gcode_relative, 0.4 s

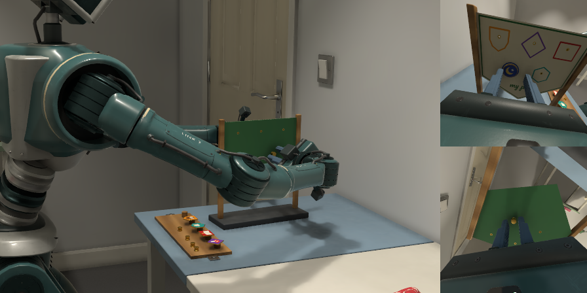R 581 -18 173, 2 100 -1, -76 1 -65, 21. L 574 38 168, 0 -100 -7, -100 1 -6, 44. Base. Camera -292 -1390 522, 45 87 -20, 89 -46 1

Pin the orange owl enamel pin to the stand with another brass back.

T1 G91 G1 X-0.5 Y-22.6 Z0.7
T2 G91 G1 X-39.4 Y37.6 Z-7.5 A16.5 B15.6 C7.9 S44.3
